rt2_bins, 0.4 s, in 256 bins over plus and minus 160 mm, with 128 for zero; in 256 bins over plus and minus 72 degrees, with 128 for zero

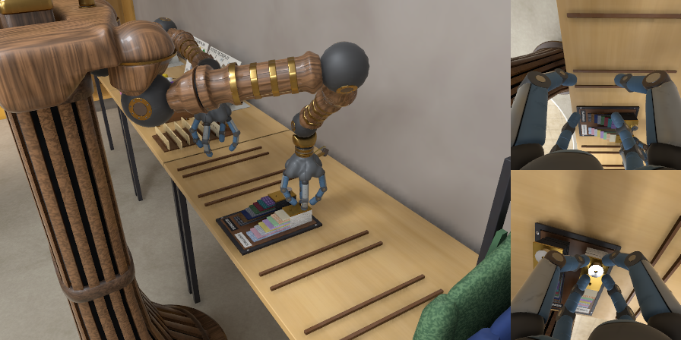R 566 -194 88, 0 0 -100, -52 -85 0, 40, tips 0 -30 179, 30 0 179, 0 30 179, -30 0 179. L 410 142 205, 0 0 -100, 73 68 0, 100, tips 0 60 179, 60 0 179, 0 -60 179, -60 0 179. Base. Camera -183 -1224 928, 42 76 -49, 86 -50 -4

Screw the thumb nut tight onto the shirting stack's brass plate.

0 127 128 127 128 128 127 218 128 133 128 123 128 128 128 123 128 134 128 128 128 128 128 128 128 128 124 128 128 128 128 128 128 128 128 128 128 128 128 128 128 128
